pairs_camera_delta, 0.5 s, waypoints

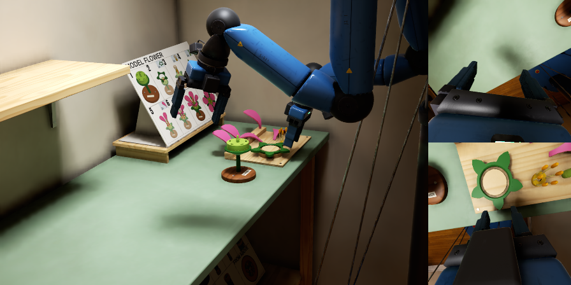R 245 -8 1789, -22 86 45, 45 -32 83, 48. L -44 -67 1335, -29 86 43, 92 13 36, 94. Base. Camera 665, -4 -94 -34

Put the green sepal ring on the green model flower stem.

R: position x=-9 y=+34 z=+17 rotation rx=+0.0 ry=-0.5 rz=-0.2 | L: position x=+0 y=+0 z=+0 | base forward=+0 left=+0 turn_left=+0.0
